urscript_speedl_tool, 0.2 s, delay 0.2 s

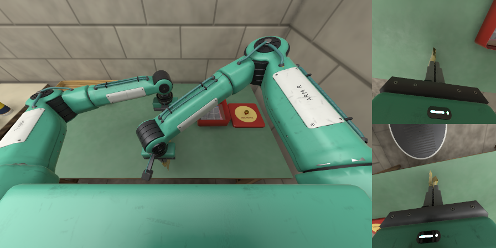R -93 508 180, 0 100 4, -100 0 0, 2. L -91 508 400, 0 100 -5, 100 0 -1, 2. Base. Head 0 54. Camera 666, 0 81 58, 100 0 0

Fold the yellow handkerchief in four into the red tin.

speedl(in_tool([0.002, 0.004, 0.007, 0.00, 0.00, 0.00]), a=5) # right
rq_move(255) # right
speedl(in_tool([0.013, -0.010, 0.005, -0.01, -0.01, -0.04]), a=5) # left
rq_move(255) # left
set_base([0.000, 0.000, 0.00])
set_head([0.00, 0.00])
